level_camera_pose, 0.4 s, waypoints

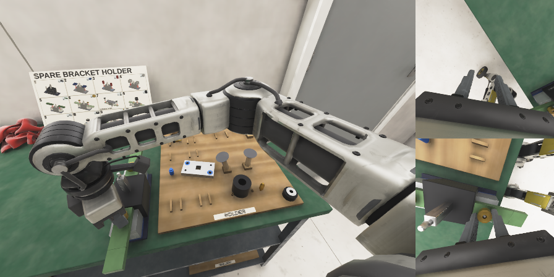R -199 363 164, 0 100 0, 62 0 -79, 29. L -500 281 -4, 0 100 0, 61 0 79, 44. Base. Head -20 40. Camera 1260, 0 64 76, 100 0 0
R450591291500600500562500421029 L375570249500600500561500579044 B500500500 E500500

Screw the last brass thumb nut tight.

R450591291500600500562500422044
